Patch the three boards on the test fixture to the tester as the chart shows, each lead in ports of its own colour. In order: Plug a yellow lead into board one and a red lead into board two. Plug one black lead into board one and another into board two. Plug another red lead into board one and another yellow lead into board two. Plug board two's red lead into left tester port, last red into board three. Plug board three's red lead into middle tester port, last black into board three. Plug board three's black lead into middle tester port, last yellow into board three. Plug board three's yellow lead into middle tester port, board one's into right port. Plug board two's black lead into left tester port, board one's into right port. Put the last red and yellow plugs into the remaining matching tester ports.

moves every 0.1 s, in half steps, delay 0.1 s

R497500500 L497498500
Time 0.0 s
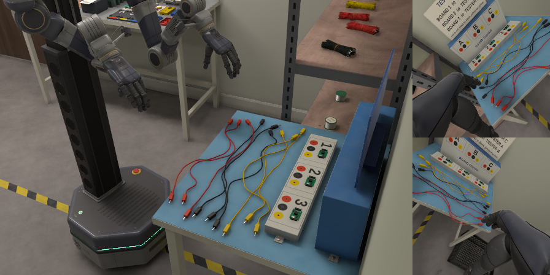C536 R435665526500600500578500437096t515488623i521606624m504606625r487607622l472604602e401664596 L502671577500600500422500563096t515512623i521394624m504394625r487393622l472396602e447678629

R498504501 L497504500
R498518501e500518500 L498518501e500518500
R498530501e504532499 L498532501e502534499
R497532500e506536498 L498532501e503536497
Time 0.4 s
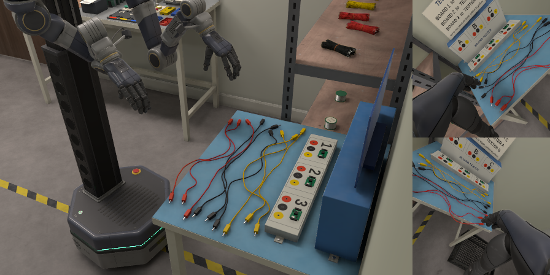C536 R435668526500600500578500437096t515488623i521606624m504606625r487607622l472604602e401665596 L502674577500600500422500563096t515512623i521394624m504394625r487393622l472396602e447679629

R497522500e504524499 L497520500e503524497
L497506500
hold
hold
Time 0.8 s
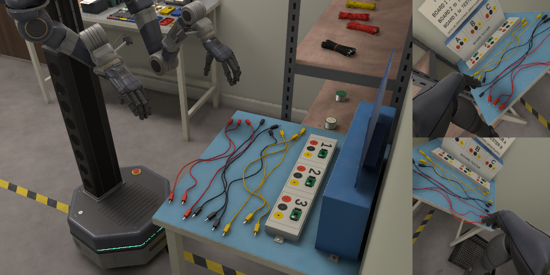C536 R435672526500600500578500437096t515488623i521606624m504606625r487607622l472604602e401671596 L502677577500600500422500563096t515512623i521394624m504394625r487393622l472396602e448685629

hold
hold
hold
Li498500500m500513500r500505501
Li496500500m500539491r500528499l501515506
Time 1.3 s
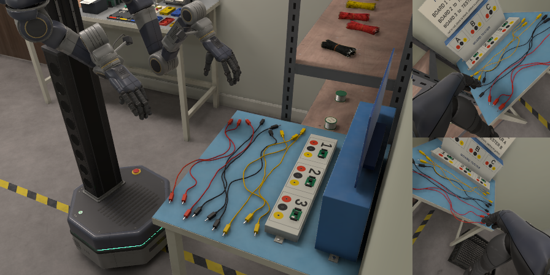C536 R435672526500600500578500437096t515488623i521606624m504606625r487607622l472604602e401671596 L502677577500600500422500563096t515512623i521394624m504397625r487394622l472396602e447685629

Li495500500m501556468r501560478l505546502
Lm502546454r502558452l507563477
Li498500500m502522460r504533448l506547454
Lr502507467l504518458
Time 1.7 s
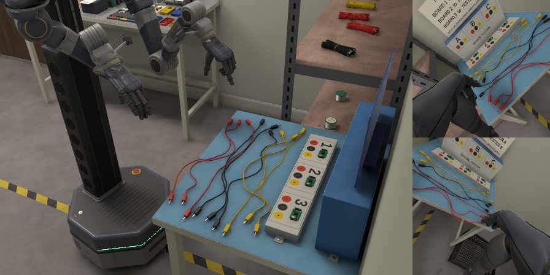C536 R435672526500600500578500437096t515488623i521606624m504606625r487607622l472604602e401671596 L502677577500600500422500563072t515512623i516396624m505454587r490458587l477455593e447685629

Lr500500488l500500480
Lr500500498l501500496
Lr500500499l501500498
Ri498500500m500487500r500495501
Ri496500500m500461491r500472499l501485506
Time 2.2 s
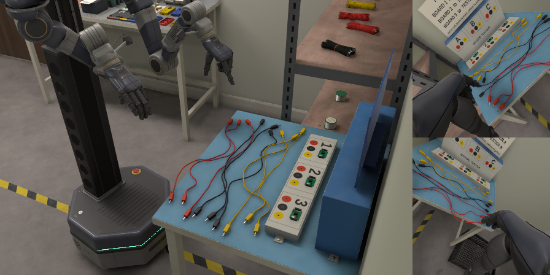C536 R435672526500600500578500437096t515488623i521606624m504606625r487607622l472604602e401671596 L502677577500600500422500563072t515512623i515394624m506456575r490460567l479462561e447685629

Ri495500500m501444468r501440477l505454502
Rm502454454r502442452l507437477 Ll500500499
Ri498500500m502478460r505467448l506453454
Rr502493468l504483460
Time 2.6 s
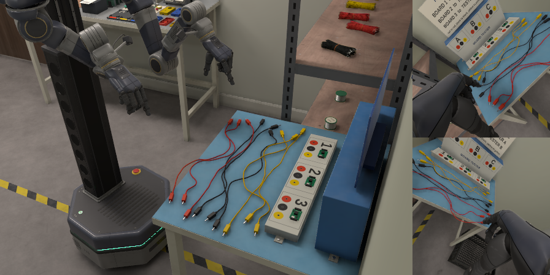C536 R435672526500600500578500437072t515488623i516604624m505546587r490542587l477545593e401671596 L502677577500600500422500563072t515512623i515394624m506456575r490460566l479461560e447685629

Rr500500489l500499479
Rr500500497l501500496
R499500498t500506501i500494501l501500496 L498500501t500494502i500506502
R496502493t500512501i500489501 L498502504t500488501i500511501
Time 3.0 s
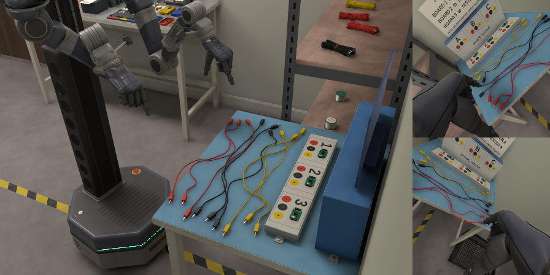C536 R435672526500600500578500437072t515488623i515605624m506544575r490540567l478538562e401671596 L502677577500600500422500563072t515512623i515394624m506456575r490460566l479461560e447685629

R494504487t500513501i500488501 L501502507i500512501
R494506481t500513500i500487500 L502502509t500489500i500511500
R495508476t500512500i500487500 L502502511t500489500i500512500
R493510471t500513500i500487500 L503504513t500488500i500512500
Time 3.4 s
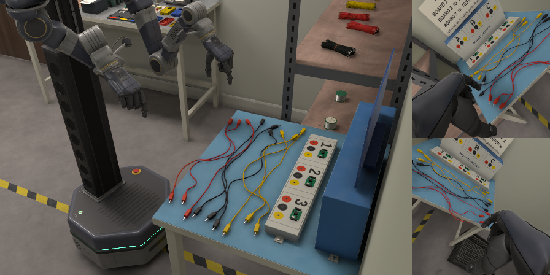C536 R435673523500600500578500437050t515502624i516591625m506544575r490540566l479539560e402671594 L503678578500600500422500563052t515499624i516408625m506456575r490460566l479461560e447685630

R491512468t500513500i500487500 L505506514t500488500i500511500
R490512464t500511500i500488500 L503506516t500489500i500512500
R490512461t500509500i500488500 L505506517t500490500i500512500
R491514460t500508500i500489500 L506508519t500491500i500512500
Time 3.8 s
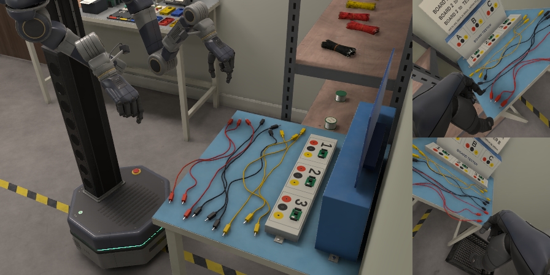C536 R434676516500600500578500437026t515517624i516574625m506544575r490540566l479539560e404671589 L504680581500600500422500563030t515485625i516423626m506456575r490460566l479461560e446686631

R490514458t500509500i500496500 L507508520t500491500i500505500
R488514460t500503500i500498500 L507508520t500491500i500505500
R490514461t501513497i502485496m500500498r500500498l500500499e513494475 L506506519t501493498i501510497m500500499r500500499l500499499
R491514463t500503500i500498500m500499500r500500499l500501500 L505506517t500499500i500502500m500501500r500501500l500499500
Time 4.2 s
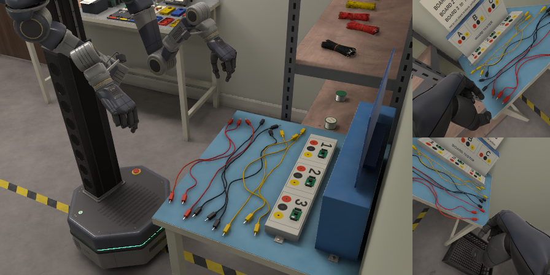C536 R432680505500600500578500437012t515527624i516565625m506544574r490540566l479539559e408670582 L506682586500600500422500563012t515473625i516434626m506456574r490460566l479461560e445687634

R492512464t501515496i501487496m500500499r500500499l500500499 L503506516t500493498i500507498r500500499
R492510467t499496501i498507502m500500501r500500501l500500501 L502506514t502478493i503518493m500500497r500500498l500500498
R492508473t499496501 L502504511t500501500i500499500m500499500r500500501l500501500
R493506477t499493502 L502502509t499506502i498491503r500500501
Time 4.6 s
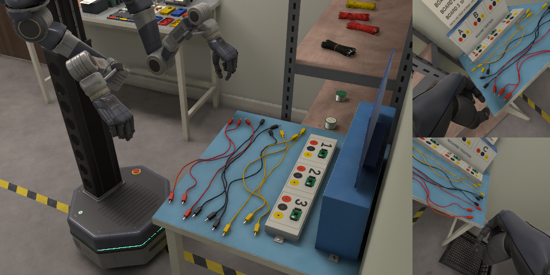C536 R430682498500600500578500437001t515535623i516558624m507544574r490540566l479539559e409670576 L507683589500600500422500563000t516460621i518448621m506457573r490460564l479461559e444687635

R495506483 L501502507m500500502l500500501
R497504487 L501502507
R496502493 L500500506
hold
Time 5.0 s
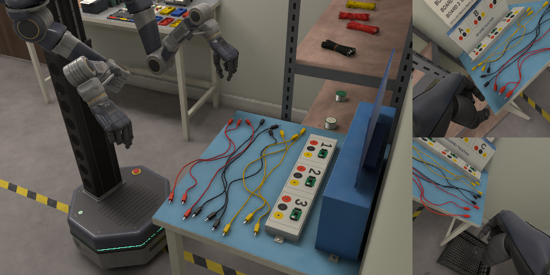C536 R430684494500600500578500437008t515530624i515563626m507544574r490540566l479539560e410670574 L508684590500600500422500563008t515469624i515437626m507456574r490460566l478461560e443688636

R497500500
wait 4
R497498503
L496498501
hold
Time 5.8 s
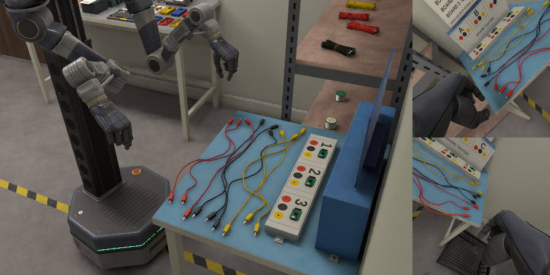C536 R429684494500600500578500437008t515530624i515563626m507544574r490540566l479539560e410670574 L508684591500600500422500563008t515470624i515437626m507456575r490460566l478461560e443688636

hold
hold
R497498500e496506495
Re476526484
Re456542474
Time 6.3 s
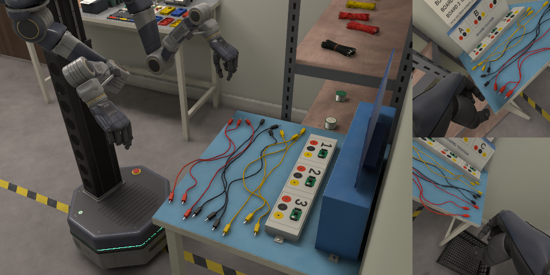C536 R429684494500600500578500437008t515530624i515563626m507544574r490540566l479539560e409670573 L508684591500600500422500563008t515470624i515437626m507456575r490460566l478461560e443688636

Re448542471
Re448538468
Re451532468
Re454528469
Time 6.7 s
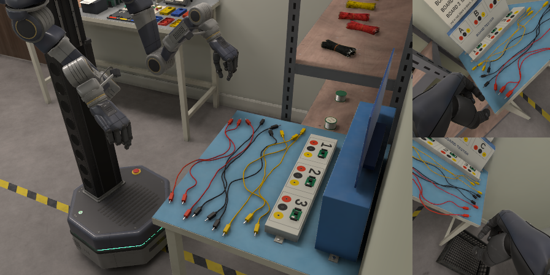C536 R429684494500600500578500437008t515530624i515563626m507544574r490540566l479539560e396681565 L508684591500600500422500563008t515470624i515437626m507456575r490460566l478461560e443688636

Re455524470
Re459520472
Re461516473
Re463512474
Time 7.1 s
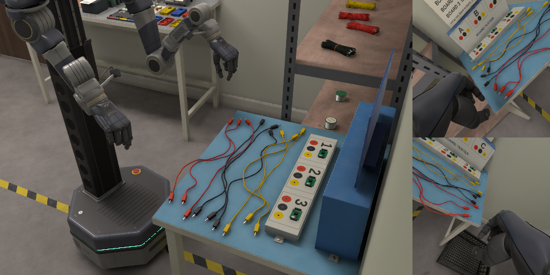C536 R429684494500600500578500437008t515530624i515563626m507544574r490540566l479539560e389684560 L508684591500600500422500563008t515470624i515437626m507456575r490460566l478461560e443688636

Re473508481
R498500501
hold
hold
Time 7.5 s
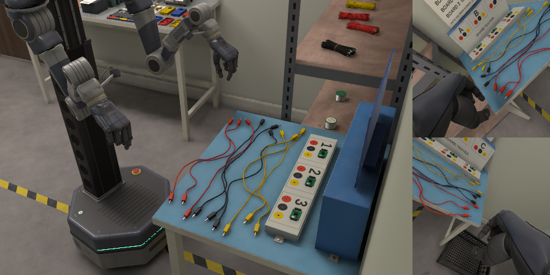C536 R429684494500600500578500437008t515530624i515563626m507544574r490540566l479539560e383686557 L508684591500600500422500563008t515470624i515437626m507456575r490460566l478461560e443688636

B501500500
B506498503
B515494506
B524491510
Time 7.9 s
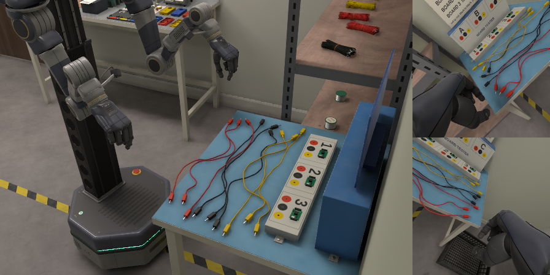C536 R431683493500600500578500438008t515530624i515563626m507544574r490540566l479539560e384686556 L508684591500600500422500563008t515470624i515437626m507456575r490460566l478461560e444688635

B533488514
B540485517
B546483519
B551482521
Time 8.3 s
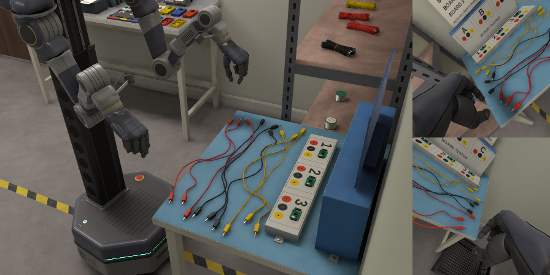C536 R448684479500600500581500442008t515530624i515563626m507544574r490540566l479539560e398686539 L520684580500600500419500558008t515470624i515437626m507456575r490460566l478461560e453688622

L498498501 B554481523
B555480524
B555480524
B554481523
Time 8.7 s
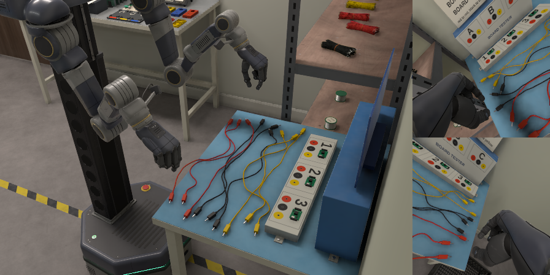C536 R471684463500600500585500448008t515530624i515563626m507544574r490540566l479539560e418686519 L537684569500600500415500552008t515470624i515437626m507456575r490460566l478461560e467688606

B551482521
B546483519
B540485517
B533488514
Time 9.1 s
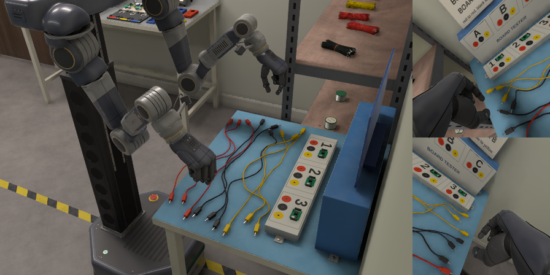C536 R490684451500600500588500452008t515530624i515563626m507544574r490540566l479539560e431686507 L550684561500600500412500548008t515470624i515437626m507456575r490460566l478461560e477688595

B524491511
R496496505499500498500 B515494507
R496496505 B506497503
hold
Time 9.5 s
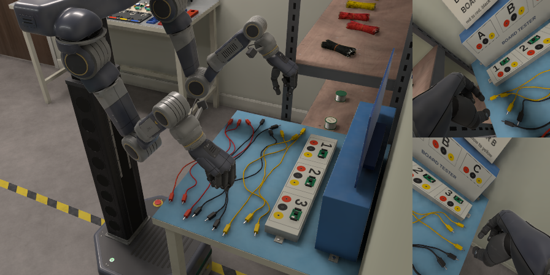C536 R500684446500600500589500455008t515530624i515563626m507544574r490540566l479539560e441686498 L556684557500600500411500545008t515470624i515437626m507456575r490460566l478461560e483688588

hold
hold
hold
hold
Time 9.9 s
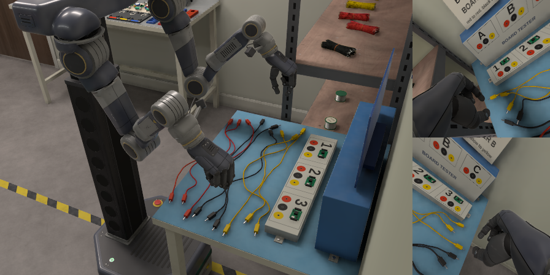C536 R499683447500600500589499455008t515530624i515563626m507544574r490540566l479539560e441686498 L556684558500600500411500545008t515470624i515437626m507456575r490460566l478461560e483688588

hold
hold
hold
hold
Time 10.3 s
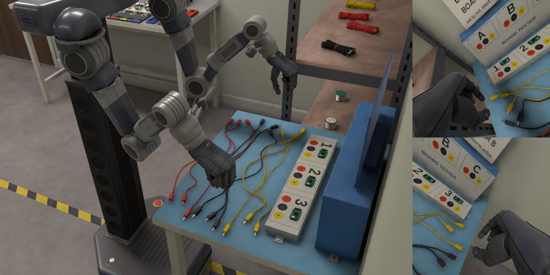C536 R500684446500600500589500455008t515530624i515563626m507544574r490540566l479539560e441686498 L556684558500600500411500545008t515470624i515437626m507456575r490460566l478461560e484688588

R487506514494498501500 L508508498505502497500
R475516530487494505500 L517518493511504491500
R462526546477492508500 L525528491520506487500
R451532559471490509500 L533538489525508484500
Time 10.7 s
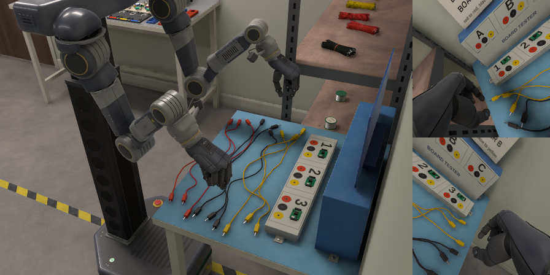C536 R496686450498600493591499458008t515530624i515563626m507544574r490540566l479539560e436688500 L559687557504600506412501547008t515470624i515437626m507456575r490460566l478461560e483688588

R446536567469488510500 L536542487526510481500
R446538567469486510500 L536544487528510480500
R447540566469486510500 L535546485528510480500
R446542564470488512500 L533548486528510480500
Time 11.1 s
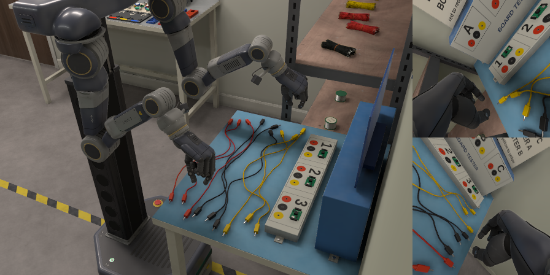C536 R485694464492595469594497467008t515530624i515563626m507544574r490540566l479539560e408691506 L568696555518595526415501553008t515470624i515437626m507456575r490460566l478461560e481688589

R449546560470488512500 L528550489528510480500
R457552554469488510500 L520554491528510480500
R469560540469488510500 L510556494527510483500
R480566525472488511500 L503554496524508485500
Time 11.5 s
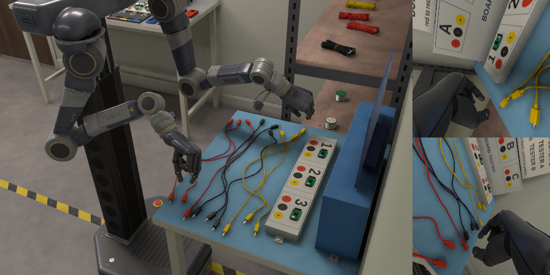C536 R475704475489584447597498477008t515530624i515563626m507544574r490540566l479539560e383685500 L574707553533584543420501560008t515470624i515437626m507456575r490460566l478461560e479689590

R491556512479492507500 L499544498517506486500
R497540504486494503500 L496530497512506489500
R498520501 L496514500
R498506501498500501500 L498502501502500499500
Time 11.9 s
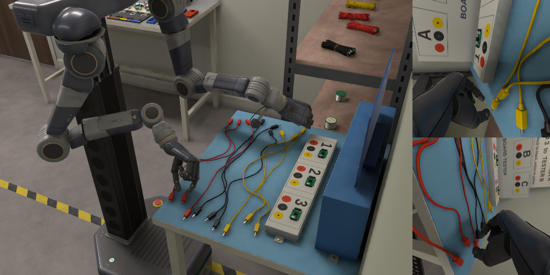C536 R473715477489575434598499483008t515530624i515563626m507544574r490540566l479539560e377682496 L574715553543574551423500564008t515470624i515437626m507456575r490460566l478461560e474690592

R498500501
hold
R498502501 L498502501
R497512499501498502500 L498512501500502500500
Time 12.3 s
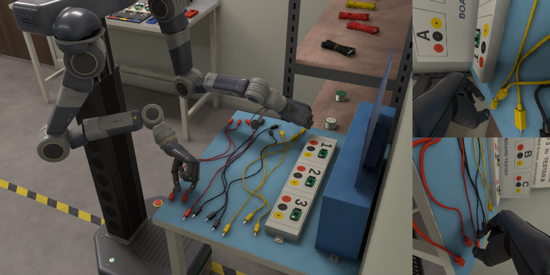C536 R473716477488574434598500482008t515530624i515563626m507544574r490540566l479539560e377682496 L575716553542574552423500563008t515470624i515437626m507456575r490460566l478461560e474690592

R497524499501496502500 L496524500
R497528499 L497528499
R497524499 L498524501
R498512501 L498512501
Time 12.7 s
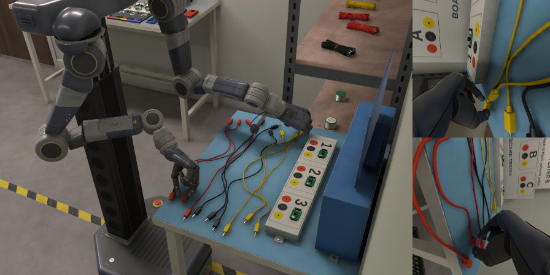C536 R473721477489575434599501484008t515530624i515563626m507544574r490540566l479539560e376681496 L574721552543574551423500564008t515470624i515437626m507456575r490460566l478461560e473690592

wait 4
R500500500
R501500502
R501500502
Lt500501501
Lt501501501
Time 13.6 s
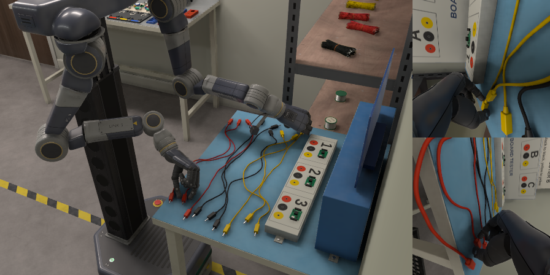C536 R473721477489575434599500484008t515530624i515563625m507544574r490540566l479539560e377682496 L574721552543574551423500564008t515469625i515437626m507456575r490460566l478461560e473690592

hold
Rt500505500i500496500 Lt501496500i501505500
Ri500495500 Lt501494500i501506500
Rt500505500i501494500 Lt501493500i501506500
Rt500505500i501493500 L499502503t500494499i501508499
Rt500504500i501492499 Lt500494499i501509499
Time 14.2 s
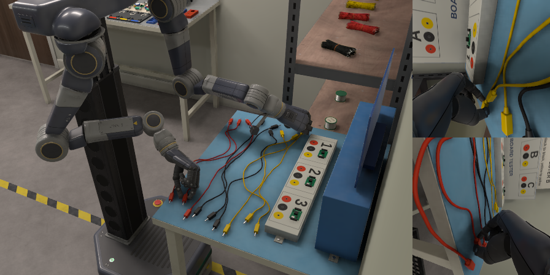C536 R473721477489575434599500484003t515534624i515561626m507544574r490540566l479539560e377682496 L574721552543574551423500564003t515465625i515439626m507456574r490460566l478461560e473690592

Rt500501500i501492499 Lt500498499i501506499
Rt501504498i502491497m500500499r500500499l500500499 Lt501494498i502509497m500500499r500500499l501500499
Rt501510496i502487495m500500497r500500497l501500497 Lt501489496i502514495m500500497r500500497l501500497
Rt502514495i503485494 Lt502486495i503516494
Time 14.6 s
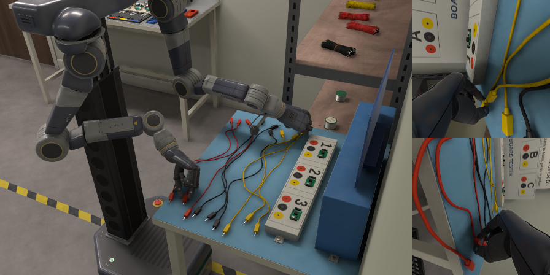C536 R473721477489575434599500484001t515535624i516558627m507544574r490540566l478539559e377682496 L575721552543574551423500564000t515463624i516441627m507456574r490460565l479461559e473690592

Rm500500497r500500497l501501497 Lm500500497r500500497l501500497
Rm500500497r500500497l501500497 Li503516494m500500497r500500497l501499498
Rm500500497r500500497l500500498 Lm500500497l501499498
Rm500500497r500500497l500500498 Lm500500497r500500497l500500498
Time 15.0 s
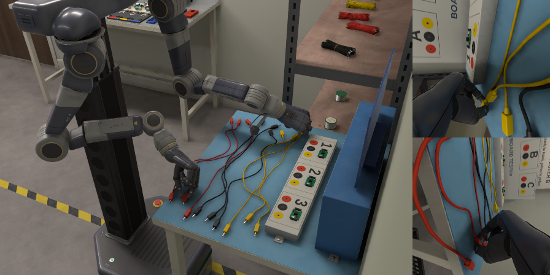C536 R473721477489575434599500484000t515536624i516558626m507544570r490540561l479539555e377682496 L575721552543574551423500564000t515462624i516441626m507456570r490460561l479460555e473690592

R498500501t502515495i503483494m500500497r500500497l500500498 L497500504499500503500t502485495i503518493m500500497l500500498
R505486502505502497500t502518494i503481492m500500497l500501498 L497492504493498504500t502483494i503521492m500500497r500499497l500500498
R515470503515504494500i502480492m500500497r500501498l500501498 L498482501485496506500t502482493m500500497l500499498
R528450505522506490500t502515494i501483493m500500497 L501466497478494510500t502487496i503515495m500500497r500499498
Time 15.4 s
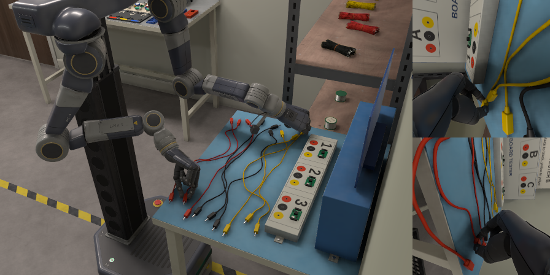C536 R474720477490576436599500484000t515536624i517557626m507544567r491540559l479540553e377682496 L574721552542576550423501564000t515463624i516442626m507456567r490460559l479460553e473691592

R538442506527510487500t502510497i502489497m500500497r500501499l500501498 L503456498473494513500t502491498i502510497m500500497r499499498l500499499
R551450506531512485500t502509497i501491497m500501498r499501499 L503452498468494513500m500499498l500499499
R559464508532510484500l500501499 L501454497467492514500t501490497r499499499
R566474511531510483500r499501499 L500458491467492514500r500498499
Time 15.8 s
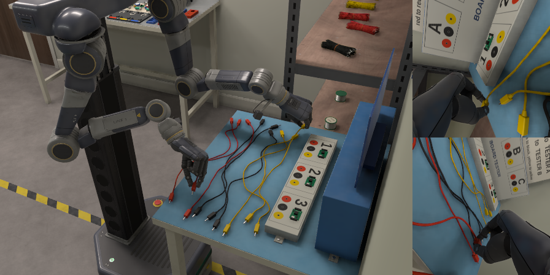C536 R484709479494589455597494475000t515536624i516557626m507545563r490541557l478541551e390688501 L575712551532589532420507559000t515464625i516442626m507455563r490459556l478459551e477690591

R571484513531510483500r500502499 L500464488467492514500
R574490514532510484500 L500470484468492516500
R573490512532510484500 L498474480468492516500
R573490512532512484500 L498480476467492514500
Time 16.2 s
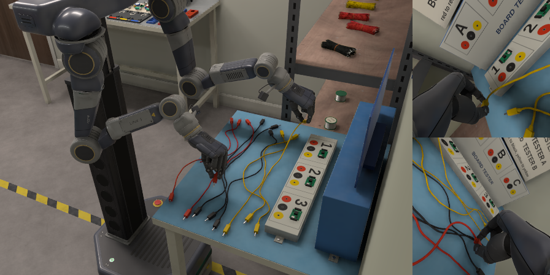C536 R499707482502597476594490467001t515536624i516557626m507545563r490543556l478542551e402691503 L574706548521597513416511552000t515463625i516442626m507455563r490457556l478458551e480689590

R571490513531512485500 L496486472467492514500
R571492513530510483500 L497490470469492515500
R571492513531510483500t503511497i502489496 L498494467468492513500
R571492513531510483500t503510497 L496496463467492514500
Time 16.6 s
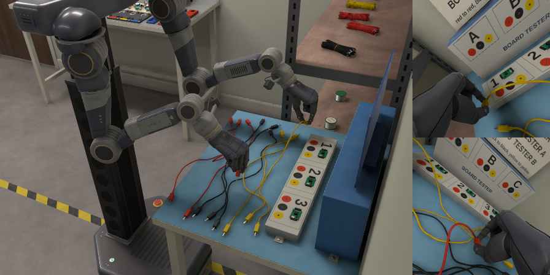C536 R518705486513599502589489456001t515536624i516557626m507545563r490543556l478542551e419691504 L574702540509599487411514543000t515463625i516442626m507455563r490457556l478458551e483688588

R573492512531510483500t502512496i502488496 L496496463467492514500
R571492513532510484500t502514495i502487495 L497496465467494514500
R571492513532510484500t502516494i503485494 L497498465467494514500t502490497
R571494513531512483500t502517494i503483494e546490509 L496498463467492514500
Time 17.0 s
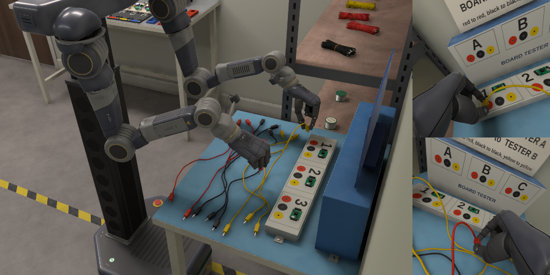C536 R535703490526594524584491446000t516536624i516557626m507545563r490543556l478542551e430690504 L573702531499593463407513534000t515463625i516442626m507455563r490457556l478458551e483688587

R571494513531512483500t502519493i503481492 L494498464467492514500
R571494516532510484500 L494498464467492514500
R571494513531510485500 L496500463469492515500
R567502513528510484500t503518494 L495508466471492514500
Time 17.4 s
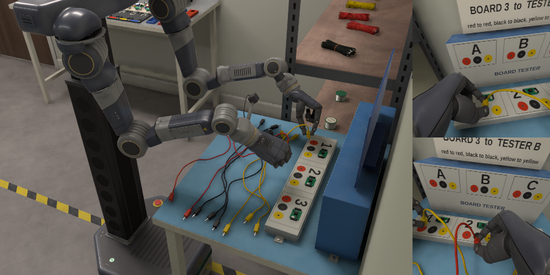C536 R552701494539581544578496438000t515536624i516557626m507545563r490543556l478542551e440687505 L572701521493580440404510526000t515463625i516442626m507455563r490457556l478458551e482688586

R557512512524510486500 L495514471474494510500
R533524507516506491500 L495524482483496507500
R511530503 L496530493
R498522501t503516494i503484494 L497520499497500499500
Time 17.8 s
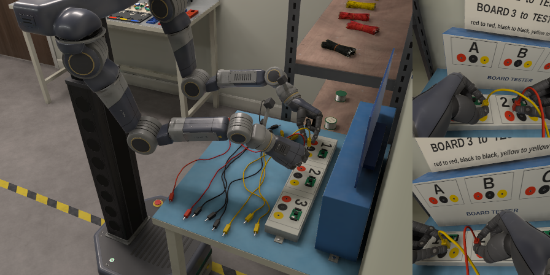C536 R563704496547571553575500434000t515536624i516557626m507545563r490543556l478542551e444685506 L572704516490569429402507521000t515463625i516442626m507455563r490457556l478458551e480688586

Rt502511497i502490497 L497506499
Rt501509497i501492497
Ri501491497
hold
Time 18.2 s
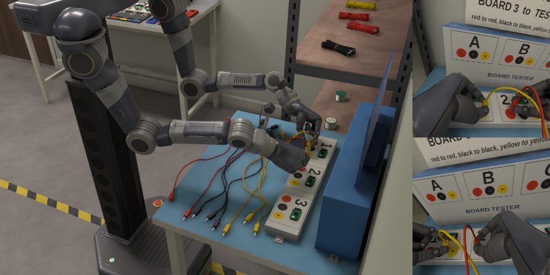C536 R563707496547570553575499434000t515536624i516558626m507545563r490543556l478542551e443686505 L572707516490568428402507520000t515463625i516442626m507455563r490457556l478458551e480689587

hold
R497498499
R496498497
Lt503490497
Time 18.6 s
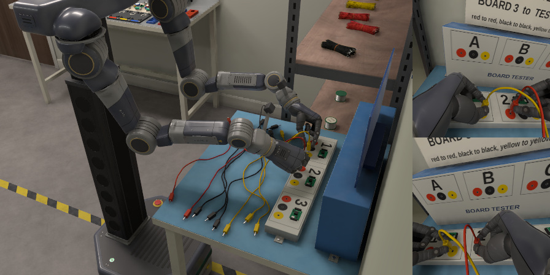C536 R562707496547571553575499434001t515536624i516558626m507545563r490543556l478542551e443686505 L572707516490568428402507520000t515463625i516442626m507455563r490457556l478458551e480689587

hold
hold
R496502500500500496500 L498504501499500503500
R493506499498500492500 L501510502
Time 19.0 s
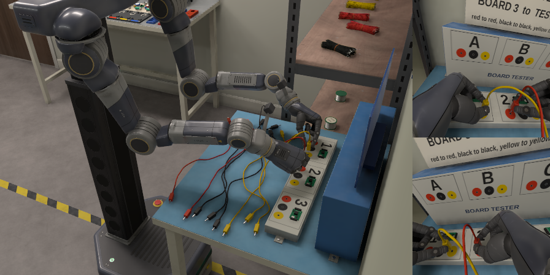C536 R562707496548570553575499434001t515536624i516558626m507545563r490543556l478542551e443686505 L572707516490568428402507521000t516463625i516442626m507455563r490457556l478458551e480689587

R495508498499500494500 L501510502499500503500
R498508501 L500508500
R498510501 L498508501
R498510501 L498508501
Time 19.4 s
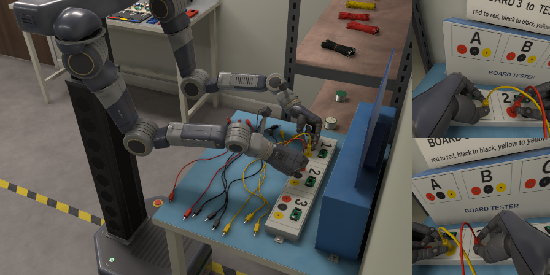C536 R562709496550569552575496434001t515536624i516558626m507545563r490543556l478542551e441687505 L572709516489568427402505520000t517463625i516442626m507455563r490457556l478458551e480689587

hold
R497504499t501510497 L497504499t500489496
Rt501512496i502488496 Lt500487496i502513496
Rt501514495i502486495 Lt500486495i502515495
